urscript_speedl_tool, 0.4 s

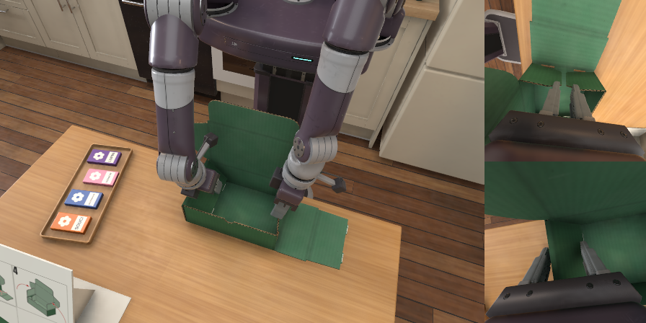R -84 691 483, 14 89 43, 94 1 -33, 58. L 96 666 400, -19 98 0, -33 -6 -94, 23. Base. Camera 741, 1 78 63, 100 -1 0

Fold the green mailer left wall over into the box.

speedl(in_tool([-0.012, -0.020, 0.033, 0.08, 0.02, 0.05]), a=5) # right
rq_move(99) # right
speedl(in_tool([0.000, 0.000, 0.000, 0.00, 0.00, 0.00]), a=5) # left
rq_move(183) # left
set_base([0.000, 0.000, 0.000])
